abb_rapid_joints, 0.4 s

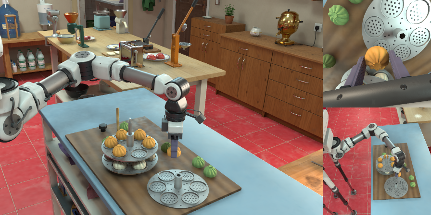R joints -27 102 93 97 78 86 -29, 728 -199 122, 1 0 -100, -65 -76 0, 47. Torso joints 658. Base. Camera 68 -922 706, 58 71 -40, 78 -62 4
MoveAbsJ [-26.8,102.3,92.6,97.4,78.4,85.5,-29.5], vmax, fine, tool0;
g_MoveTo 46.8;
Set_torso [658.5];
Set_base [0.0,0.0,0.0];

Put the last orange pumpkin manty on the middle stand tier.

MoveAbsJ [-43.3,104.7,86.5,115.6,75.1,86.6,-34.5], vmax, fine, tool0;
g_MoveTo 43.9;
